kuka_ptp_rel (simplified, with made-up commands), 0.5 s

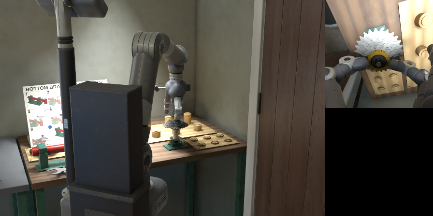R joints 8 14 13 95 -27 85 -48, 576 27 141, 0 1 -100, 88 48 0, 37, tips 0 -32 158, 30 102 173, 0 29 160, -30 101 174. Torso joints 561. Base. Camera -1137 -600 683, 89 36 -26, 37 -93 -1

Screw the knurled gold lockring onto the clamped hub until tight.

PTP_REL {A1 -5.43, A2 -0.34, A3 -6.58, A4 0.18, A5 1.70, A6 -0.36, A7 52.12}
GRIP(22.4)
SET_index({index_x 0.0, index_y -1.8, index_z 1.0})
